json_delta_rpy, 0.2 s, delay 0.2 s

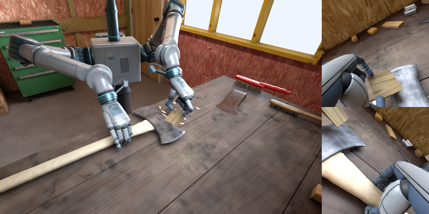R 614 -80 985, 0 0 -100, 96 28 0, 35, tips 11 18 122, 21 70 123, 4 67 123, -12 67 119, -28 100 99. L 619 126 1042, 11 -17 -98, -90 -43 -3, 24, tips 17 -17 108, 17 -80 106, 7 -33 71, -8 -29 65, -17 -31 57. Camera 1084 -144 1437, -76 33 -57, 37 93 4

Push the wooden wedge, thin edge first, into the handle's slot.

{"right": {"grip": 0.22}, "left": {"position": {"x": -23.6, "y": 10.0, "z": -5.5}, "rotation": {"roll": 4.8, "pitch": 2.3, "yaw": -5.3}, "grip": 0.10}}
